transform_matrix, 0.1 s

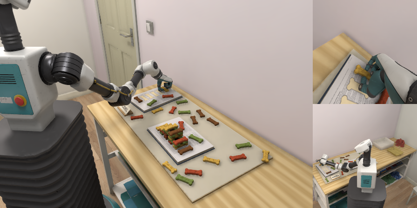R 604 -477 21, 0 -1 -100, 66 -75 1, 10, tips 18 30 106, 18 64 107, 6 45 64, -11 42 58, -22 41 52. Base. Camera -761 -641 734, 85 14 -51, 13 -99 -5
matrix: 0.750 0.661 0.003 0.604 0.661 -0.750 -0.005 -0.477 -0.001 0.006 -1.000 0.021; gripper: 0.010; thumb: 0.018 0.030 0.106; index: 0.018 0.064 0.107; middle: 0.006 0.045 0.064; ring: -0.011 0.042 0.058; little: -0.022 0.041 0.052
base: 0.000 0.000 0.000

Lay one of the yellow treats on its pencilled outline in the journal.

matrix: 0.750 0.661 0.002 0.604 0.661 -0.750 -0.005 -0.478 -0.002 0.005 -1.000 0.027; gripper: 0.014; thumb: 0.018 0.027 0.106; index: 0.018 0.068 0.107; middle: 0.006 0.044 0.065; ring: -0.011 0.042 0.057; little: -0.021 0.041 0.052
